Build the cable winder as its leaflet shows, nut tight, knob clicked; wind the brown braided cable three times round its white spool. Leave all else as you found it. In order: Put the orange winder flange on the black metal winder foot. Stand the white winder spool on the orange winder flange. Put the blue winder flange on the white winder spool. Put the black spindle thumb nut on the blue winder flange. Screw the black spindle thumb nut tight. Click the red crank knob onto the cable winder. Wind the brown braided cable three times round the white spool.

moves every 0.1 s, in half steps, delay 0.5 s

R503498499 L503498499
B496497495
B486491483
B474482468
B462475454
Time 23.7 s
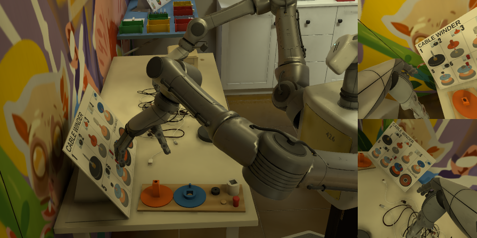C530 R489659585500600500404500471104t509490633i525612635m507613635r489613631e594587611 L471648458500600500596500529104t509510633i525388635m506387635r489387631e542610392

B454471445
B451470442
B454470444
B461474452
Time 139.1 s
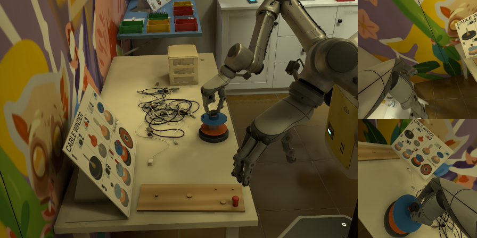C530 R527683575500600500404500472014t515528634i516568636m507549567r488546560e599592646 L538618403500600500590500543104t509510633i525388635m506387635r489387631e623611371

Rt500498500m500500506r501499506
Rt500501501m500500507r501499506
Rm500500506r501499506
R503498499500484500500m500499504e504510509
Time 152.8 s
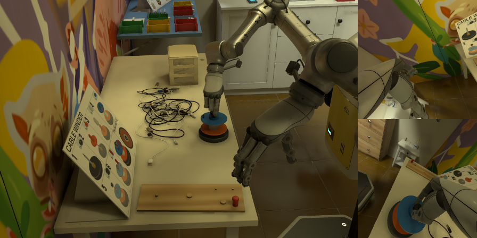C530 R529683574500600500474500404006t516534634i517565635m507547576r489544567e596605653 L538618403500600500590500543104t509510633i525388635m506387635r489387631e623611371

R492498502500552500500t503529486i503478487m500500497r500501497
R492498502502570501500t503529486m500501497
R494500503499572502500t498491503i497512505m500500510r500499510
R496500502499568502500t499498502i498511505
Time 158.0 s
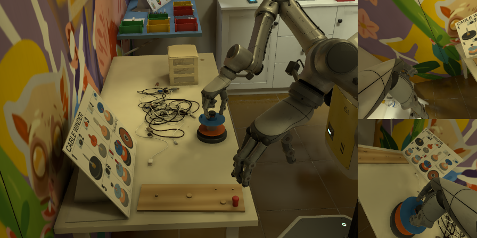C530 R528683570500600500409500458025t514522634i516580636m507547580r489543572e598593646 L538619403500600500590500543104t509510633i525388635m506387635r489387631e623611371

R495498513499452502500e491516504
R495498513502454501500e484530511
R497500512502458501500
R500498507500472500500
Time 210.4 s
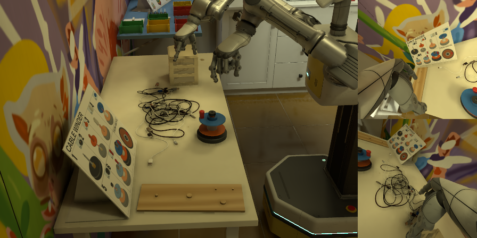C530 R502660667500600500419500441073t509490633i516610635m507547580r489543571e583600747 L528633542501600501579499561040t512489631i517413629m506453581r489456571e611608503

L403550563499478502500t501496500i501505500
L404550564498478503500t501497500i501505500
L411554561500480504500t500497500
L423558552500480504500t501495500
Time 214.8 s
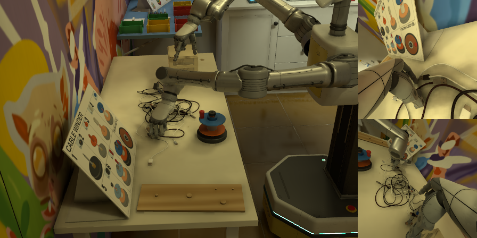C530 R502660667500600499419500441073t509490633i516610635m507547580r489543571e583600748 L473709575499600500550500587008t517466622i518432623m507453580r489456571e560642552

Lt501495500i500504500
L503500502t501495500i500504500
Lt501495500i500504500
Lt501495500i501505500
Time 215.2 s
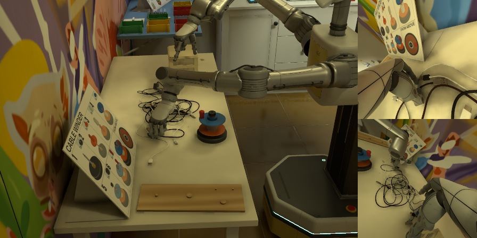C530 R502660667500600499419500441073t509490633i516610635m507547580r489543571e583600748 L473709575499600500550500587000t518460622i519435623m507453580r489456571e560642552

hold
Lt500499500i500501500
Lt501489495i501511495m500500498r500500498
Lt503479488i504520488m500500496r500500497
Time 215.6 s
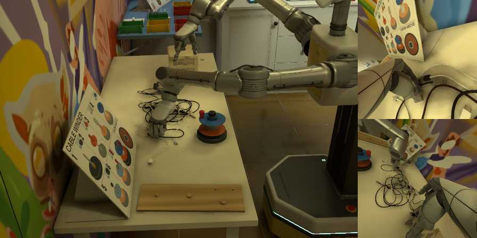C530 R502660667500600499419500441073t509490633i516610635m507547580r489543571e583600748 L473709575499600500550500587000t519454623i519438624m507453580r489456571e560642552

Lt504472483i506526482r500500497
Lt504472483m500500497r500500497
Lt504472484m500500497r500500497
Lt504473484m500500497r500500497
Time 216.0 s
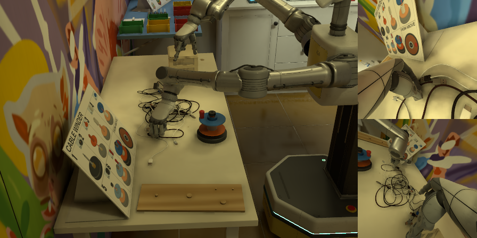C530 R502660667500600499419500441073t509490633i516610635m507547580r489543571e584600748 L473709575499600500550500587000t519452623i519438624m507453580r489456571e560642552

Lt504473483m500500497r500500497
Lt504473483m500500497r500499497
Lt504473483m500500497r500499497
Lt504473484m500500497r500499497
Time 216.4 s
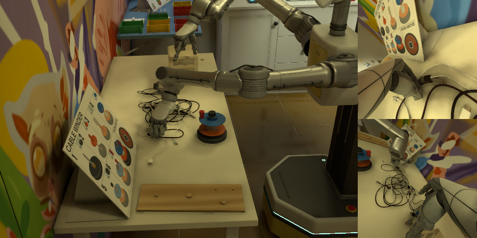C530 R502660667500600499419500441073t509490633i516610635m507547580r489543571e583600748 L473709575499600500550500587000t519451623i519439624m507453576r489456568e560642552

Lt504473484m500500497
L502494501t504473484m500499497r500499498
L502480501t504473484
L503464499t504473483r500499499
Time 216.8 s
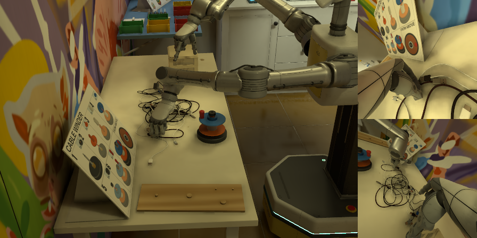C530 R502660667500600499419500441073t509490633i516610635m507547580r489543571e584600748 L473709575499600500550500587000t519451623i519439624m507452572r489456564e560642552

L504452500t504473483
L504452500t504473483
L503458499t504473483
L501472498t504473483
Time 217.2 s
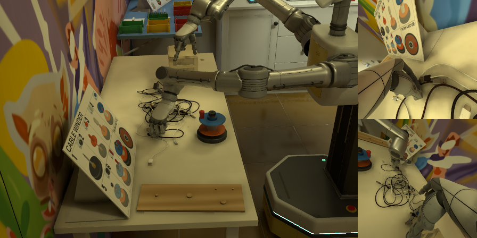C530 R502660667500600499419500441073t509490633i516610635m507547580r489543571e584600748 L473709575500600500550500587000t519451623i519439624m507452569r489455561e560642552

L501486498t504473484
Lt504473484
Lt504473483
Lt504473483
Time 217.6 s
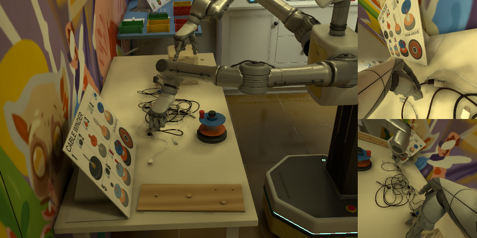C530 R502660667500600499419500441073t509490633i516610635m507547580r489543571e584600748 L473700575499600501550500587000t519451623i519439624m507451568r489454560e560636551

Lt504473483
Lt504473483
Lt504473483
Lt504473484
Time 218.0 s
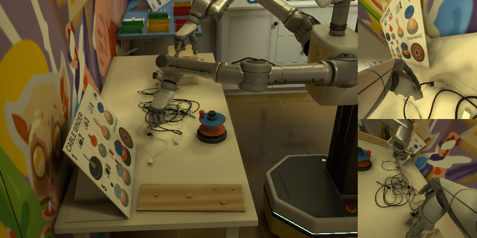C530 R502660667500600499419500441073t509490633i516610635m507547580r489543571e584600748 L473697575500600501550500587000t519451623i519439624m507451568r489454560e560635551

Lt504473484
Lt504473483
Rt501506501i500497501 L503488499t504473483
Rt502510501i500494501 L503470499t504473483
Rt502512501i500491501 L503452502t504473483
Rt502511500i500490500 L503442502t504473483
Rt502510497i500491499 L505438503t504473484
Rt502510494i500491496 L506438506t504473484
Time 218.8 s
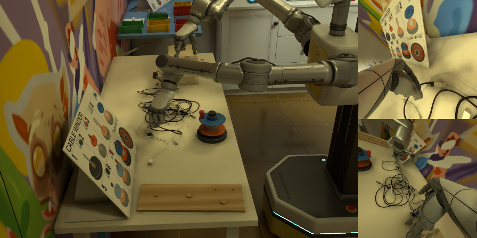C530 R502660667500600499419500441072t509490633i516610635m507547580r489543571e584600748 L473697575500600500550500587000t519451623i519439624m507451568r489454560e560635551

Rt503510491i500491493 L507438509t504473483
Rt503510491i500491491 L508440510t504473483
Rt501505495i500491491 L513436513500504500500t504473483
Rt501503497i500496495 L517426519500508500500t504473483
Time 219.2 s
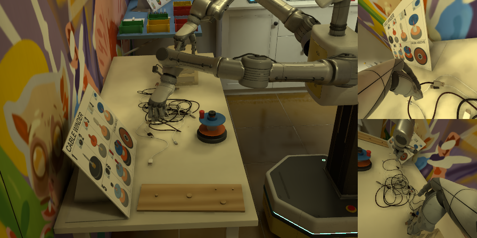C530 R502660667500600499419500441052t511504634i516599636m507547580r489543571e584600748 L473687575499600501550500587000t519451623i519439624m507451568r489454560e561629551

Ri500496498 L522412529500512500500t504473483
Ri500498499 L531402542498514499500t504473483
Rt500501499 L537396552500516500500t504473484
Rt500500501 L540394558500518500500t504473484
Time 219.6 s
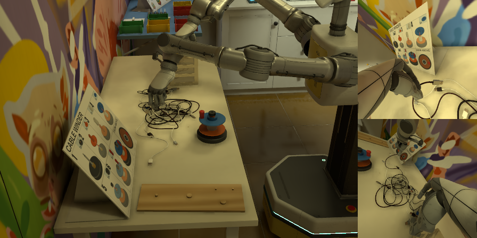C530 R502660667500600499419500441033t514517624i516586628m507547580r489543571e584600748 L474675577500600501550500587000t519451623i519439624m507451568r489454560e563623552

Rt500502501i501496499m500500499 L541396557500516500500t504473483
Rt500501500i500501500m500500501 L541396557500516500500t504473483
Ri500499500m500500501 L544400556500516500500t504473483
Rt500501499i499502500m500500501 L550410550501518498500t504473483
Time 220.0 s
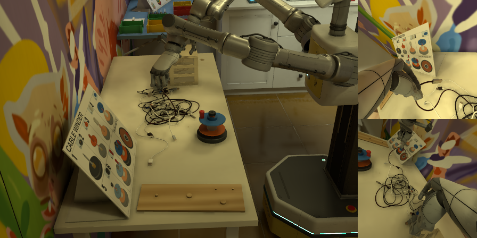C530 R502660667500600500419500441029t514519622i517581624m507547580r489543571e584600748 L479656584499600500558500582000t519451623i519439624m507451568r489454560e566612554

L558426543501518498500t504473484
Ri500501500 L569442533501516498500t504473484e526462495
L580462526501514498500t504473483e536454482
L592480517502514497500t504473483e543456467
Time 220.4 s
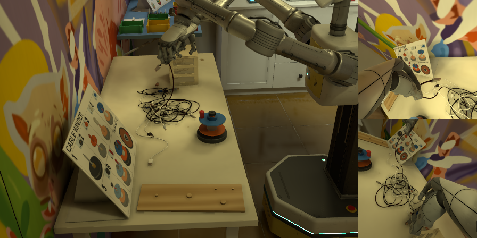C530 R502660667500600499419500441027t515520623i517579623m507547580r489543571e583600748 L487634597499600500568501574000t519451623i519439624m507451568r489454560e570600559

L602498509504514493500t504473483e543466454
L608516501505514491500t504473483e542478444
L611532496504514493500t504473483e543482442
L611544493502514492500t504473483e537494441
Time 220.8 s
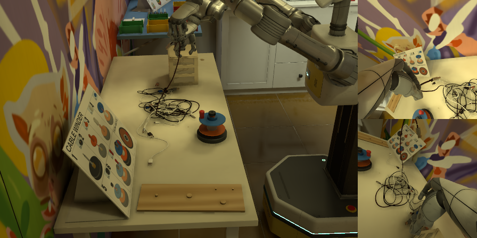C530 R502660667500600499419500441027t515521622i517580623m507547581r489543571e583600748 L500619606499600501576500565000t519451623i519439624m507451568r489454560e577591557

R502500492 L606554493503514490500t504473483e525510445
R503506476500502500500 L598566495503514490500t504473483e516520449
R502516453500504500500 L589576494503514490500t504473483e510524455
R504522430500504500500 L582584495505514491500t504473483e504528461
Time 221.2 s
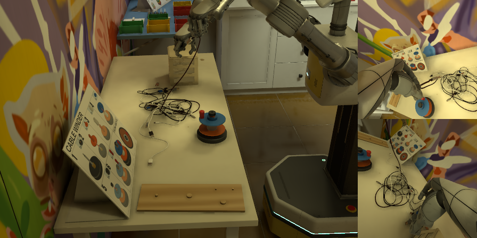C530 R502660667500600499419500441027t515521622i517580623m507547581r489543571e583600748 L522620608502600502583497556000t519451623i519439624m507451568r489454560e587584545

R506528411500506500500 L572590496504512493500t504473483e499530467
R506532399499508502500 L562588497504512493500t504473483e494530475
R505536392499508502500 L550576497502510492500t504473483e492528482
R505538392499506502500 L534554497501506494500t504473483e493520489
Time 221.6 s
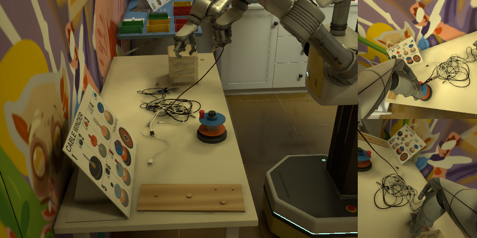C530 R502661664500600499419500442027t515521622i517580623m507547581r489543571e581600744 L544633607506600503588493547000t519451623i519439624m507451568r489454560e592587534

R507540393499506502500 L522530499502504497500t504473483
R506544395499506502500 L511512502t504473483
R506546404 Lt504473483
R505544417e473532424 Lt504473483
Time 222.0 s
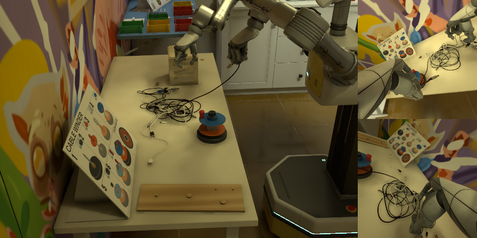C530 R503668645500600500416500446027t515521622i517580623m507547581r489543571e573601729 L558651606510599505592489538000t519451623i519439624m507451568r489454560e592592528

R505538436e481526438 L502498501t504473483
R505526456 Lt504473483
R503514476 Lt504473483
Lt504473483
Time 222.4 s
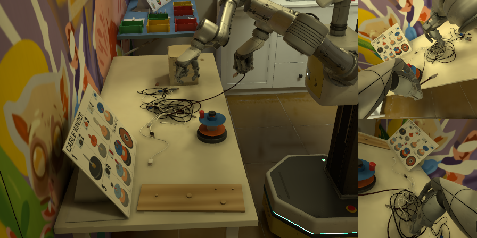C530 R504678622500600500414500449027t515521622i517580623m507547581r489543571e565606711 L562657606512599505592487536000t519451623i519439624m507451568r489454560e592593528

R502500501 Lt504473483
Lt504473483
Lt504473483
Lt504473483
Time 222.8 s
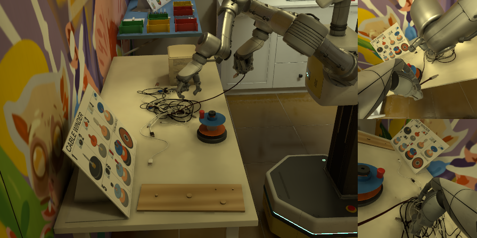C530 R504685609500600500414500449027t515521622i517580623m507547581r489543571e562610701 L562657606513599506592486536000t519451623i519439624m507451568r489454560e592593527

Lt504473483
Lt504473483
Lt504473483
Lt504473483
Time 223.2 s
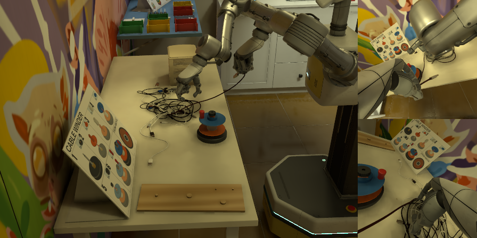C530 R504686608500600499414499449027t515521622i517580623m507547581r489543571e562610701 L562657606513599506592486536000t519451623i519439624m507451568r489454560e592593527

R501498498500496500500 Lt504473483
R504498489500482500500 Lt504473483
R506498482500472500500 Lt504473483
R505500480500468500500 Lt504473483
R505508484500472500500 Lt504473483
R503524490 Lt504473483
R502538497e491524492 Lt504473483
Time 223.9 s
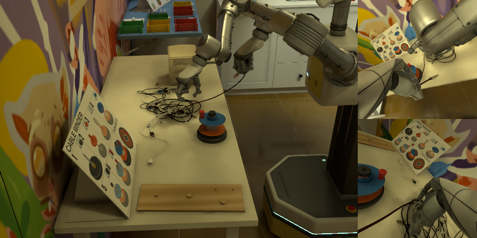C530 R504686607500600500417500445027t515521622i517580623m507547581r489543571e562611701 L562657606513599506592486536000t519451623i519439624m507451568r489454560e592593527

R502546501 Lt504473483
R503544502 Lt504473483
R503538502 Lt504473483
R502526501 Lt504473483
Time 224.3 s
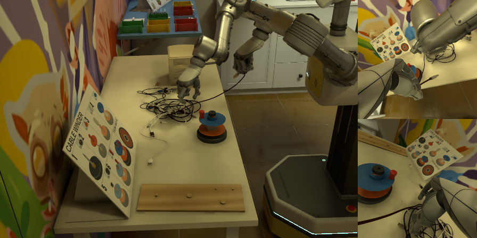C530 R505688604500600500428500431027t515521622i517580623m507547581r489543571e560614700 L562657606513599506592486536000t519451623i519439624m507451568r489454560e592593527

R502514501 Lt504473483
Lt504473483
Lt504473483
Lt504473483
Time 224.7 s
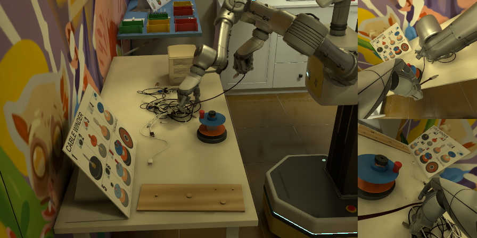C530 R505697604500600500428500431027t515521622i517580623m507547581r489543571e558619699 L562657606513599506592486536000t519451623i519439624m507451568r489454560e592593527

Lt504473483
Lt504473483
Lt504473483
Lt504473483
Lt504473483
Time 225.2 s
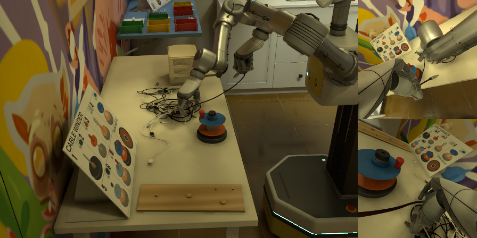C530 R505700603500600500428500431027t515521622i517580623m507547581r489543571e558621699 L562657606513599506592486536000t519451623i519439624m507451568r489454560e592593527

Lt504473484
Rt500502500i500498500 Lt504473484
Rt501505500i501496500 Lt504473483
Lt504473483
Rt501504500i501496500 Lt504473483
Rt501504500i500496500 Lt504473483
Rt501504500i500496500 Lt504473483
Rt501504500i500496500 Lt504473483
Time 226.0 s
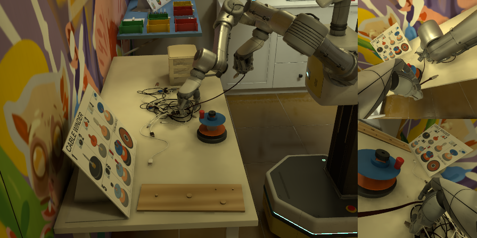C530 R505699604500600500428500431024t515522622i517579623m507547581r489543571e558621699 L562657606513599506592486536000t519451623i519439624m507451568r489454560e592593527

Rt500504500i500496500 Lt504473483
Rt500504500i500496500 Lt504473483
Rt500504500i500496500 Lt504473483
Rt501504500i501496500 Lt504473483
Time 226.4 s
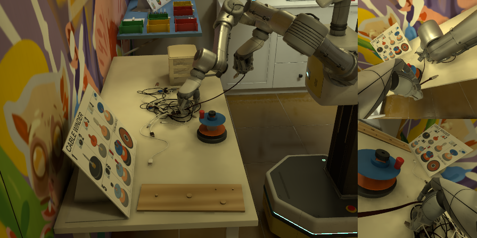C530 R505699604500600500428500431016t516528622i518574623m507547581r489543571e558621699 L562657606513599506592486536000t519451623i519439624m507451568r489454560e592593527

Rt501504500i501496500 Lt504473483
Rt501504500i501496500 Lt504473484
Rt501504500i500496500 Lt504473484
Rt501504500i500496500 Lt504473483
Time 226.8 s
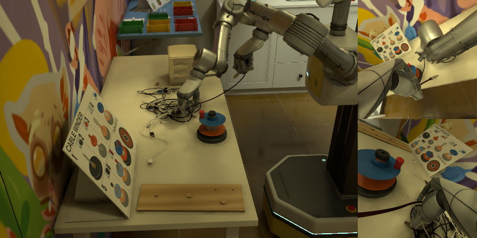C530 R505699603500600500428500431010t517532622i518570623m507547580r489543571e558621699 L562657606513599506592486536000t519451623i519439624m507451568r489454560e592593527

Rt501504500i500496500 Lt504473483
Rt500504500i500496500 Lt504473483
Rt500504500i500495500 Lt504473483
Rt500504500i500495500 Lt504473483
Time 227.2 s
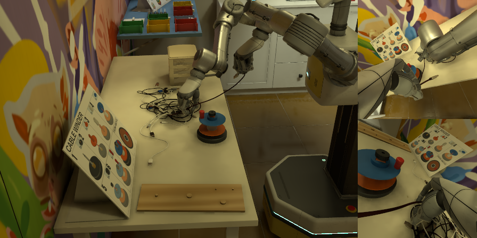C530 R505699603500600500428500431002t518537622i519565623m507547580r489543571e558621699 L562657606513599506592486536000t519451623i519439624m507451568r489454560e592593527

Rt501504501i501495500 Lt504473483
Rt501504501i501495500 Lt504473483
Rt501504500i501495499 Lt504473484
Rt501506499i501494498 Lt504473484
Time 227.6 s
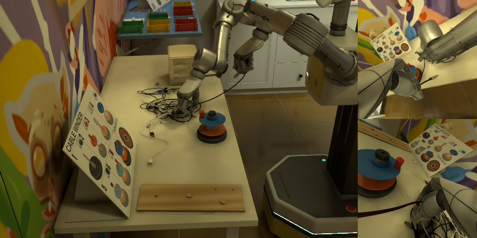C530 R505699603500600500428500431000t518542622i519561624m507547580r489543571e558621699 L562657606513599506592486536000t519451623i519439624m507451568r489454560e592593527

Rt501504498i501496497 Lt504473483
Rt502512495i502489494m500500498r500500498 Lt504473483
Rt503521489i504480487m500500496r500500497 Lt504473483
Rt504528484i505473481r500500497 Lt504473483
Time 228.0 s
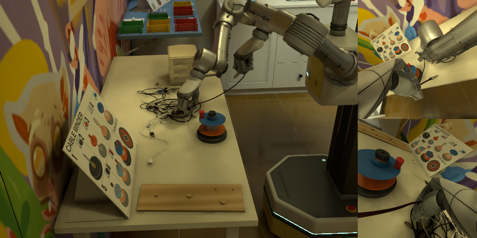C530 R505699603500600500428500431000t519545623i520558625m507547580r489543571e558621699 L562657606513599506592486536000t519451623i519439624m507451568r489454560e592593527

Rt504527484m500500497r500500497 Lt504473483
Rt504527485i506474481m500500497r500500497 Lt504473483
Rt504527485m500500497r500500497 Lt504473484
Rt504527485m500500497r500501497 Lt504473484
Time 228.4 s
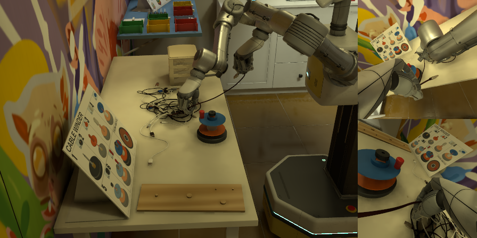C530 R505699603500600500428500431000t519547623i520557624m507547579r489543569e558621699 L562657606513599506592486536000t519451623i519439624m507451568r489454560e592593527

Rt504527485m500500497r500501497 Lt504473483
R497498505t504527485m500500497r500501497 L504502498t504473483
R481498509500504500500t504527485m500500497r500501497 L510516487499502502500t504473483
R466498515500506500500t504527485m500500497r500501498 L514528476499504502500t504473483
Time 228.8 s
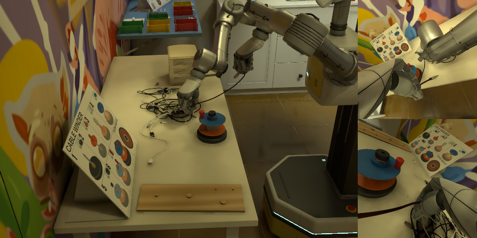C530 R505699603500600500428500431000t519547622i520556624m507547575r489543565e558621699 L562657606513599506592486536000t519451623i519439624m507451568r489454560e592593527

R456500516499508502500t504527485m500501497r500501499e497510489 L518536469499504502500t504473483
R453500517499510502500t504527485r500502499 L519538467499504502500t504473483
R453498517500512500500t503527485 L521538468500506500500t504473483
R452498518500510500500t503527485 L519538467500506500500t504473483
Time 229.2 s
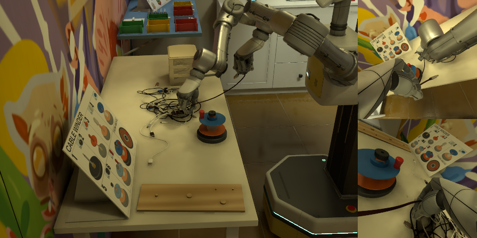C530 R503699604500600500427500432000t519547622i520556624m507547571r489545562e558621699 L562659605512599505593487536000t519451623i519439624m507451568r489454560e592594526

R452500518499510502500t503527484 L519538467499504502500t504473483
R451500520499510502500t504527484 L518536469499504502500t504473483
R452498518502510501500t504527485 L517532475499504502500t504473483
R452498518502510501500t504527485e497518473 L514524480t504473483
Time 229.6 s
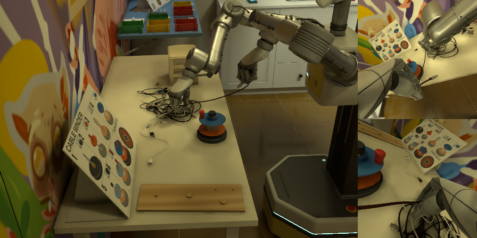C530 R493700607500600500422500437000t519547622i520556624m507548568r489547560e557623697 L566667598511599505594488532000t519451623i519439624m507451568r489454560e596599519

R452498518499512502500t504527485 Lt504473483
R454498519499510502500t504527485 L505500499498500499500t504473483
R462500517499508502500t504527485 Lt504473483
R471498513501508503500t504527485 Lt504473483
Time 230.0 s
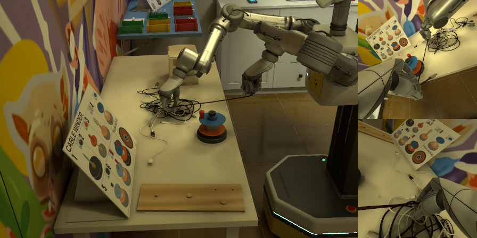C530 R482700611501600500418500442000t519547622i520556624m507548568r489547560e556627694 L569675591510599504595489529000t519451623i519439624m507451568r489454560e600604512

R487498506t504527485 L502498501t504473483
Rt504527485 Lt504473483
R502498504500500500500t504527485 Lt504473483
Rt504527485 Lt504473483
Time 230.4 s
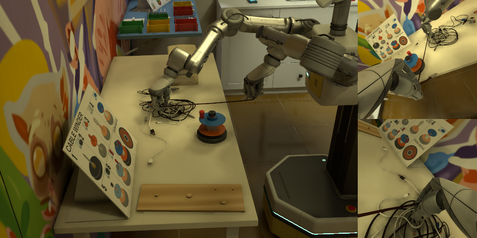C530 R472700614500600499415500448000t519547622i520556624m507548568r489547560e556631690 L570677589511599504595489529000t519451623i519439624m507451568r489454560e601604511

Rt504527485 Lt504473483
R502498501t504527485 L503498502t504473483
Rt504527485 Lt504473483
Rt504527485 Lt504473483
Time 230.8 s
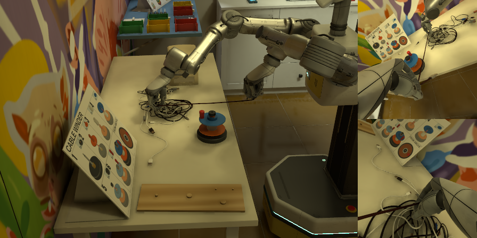C530 R471700615500600500413500450000t519547622i520556624m507548568r489547560e556632689 L570677589511599504595489529000t519451623i519439624m507451568r489454560e601604511

Rt504527485 Lt504473483
Rt504527485 Lt504473483
Rt504527485 Lt504473483
Rt504527485 Lt504473483
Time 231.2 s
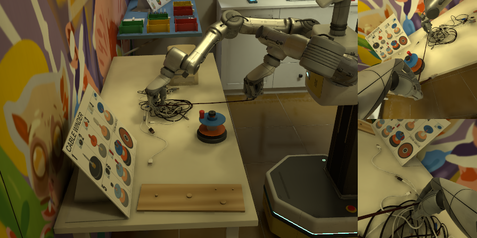C530 R470700615500600500413500450000t519547622i520556624m507548568r489547560e556632689 L570677589511599504595489529000t519451623i519439624m507451568r489454560e600604511

Rt504527485 Lt504473483
Rt504527485 Lt504473483
Rt504527485 Lt504473483
Rt504527485 Lt504473483
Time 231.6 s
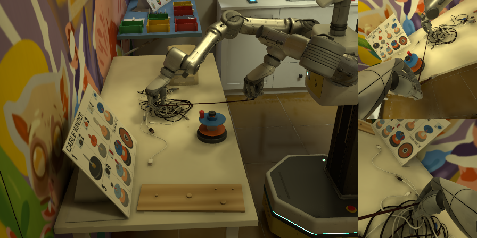C530 R470700615500600500413500450000t519547622i520556624m507548568r489547560e556632689 L570677589511599504595489529000t519451623i519439624m507451568r489454560e600604511

Rt504527485 Lt504473483
Rt504527485 Lt504473483
Rt504527485 Lt504473483
Rt504527485 Lt504473483
Rt504527485 Lt504473483
Rt504527485 Lt504473483
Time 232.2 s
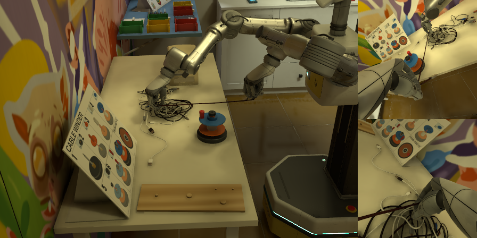C530 R470700615500600500413500450000t519547622i520556624m507548568r489547560e556632689 L570677589511599504595489529000t519451623i519439624m507451568r489454560e600604511

Rt504527485 Lt504473483
Rt504527485 Lt504473483
Rt504527485 Lt504473483
Rt504527485 Lt504473483
Rt504527485 Lt504473483
Rt504527485 Lt504473483
Rt504527485 Lt504473483
Rt504527485 Lt504473483
Rt504527485 Lt504473483
Rt504527485 Lt504473483
Rt504527485 Lt504473483
Rt504527485 Lt504473483
Rt504527485 L504506493499502502500t504473483
